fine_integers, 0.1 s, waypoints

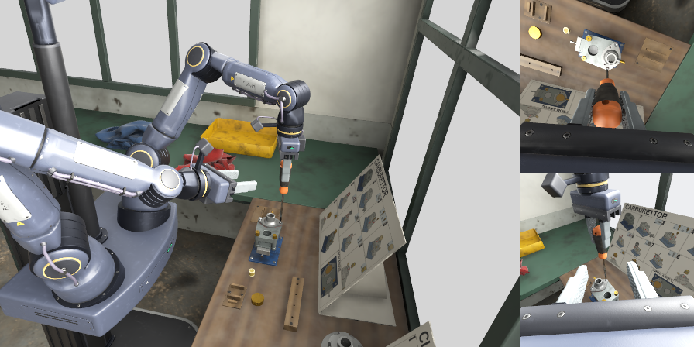R 400 22 313, 55 78 -30, 82 -57 0, 54. L 485 177 259, 0 0 -100, -22 97 0, 33. Base. Camera 564 -691 757, -14 85 -50, 98 20 5
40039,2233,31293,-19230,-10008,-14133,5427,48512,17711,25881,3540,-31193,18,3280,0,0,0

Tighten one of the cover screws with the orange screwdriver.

40054,2229,31271,-19243,-10088,-14174,5427,48480,17716,25935,11471,-29274,-70,0,24,51,3
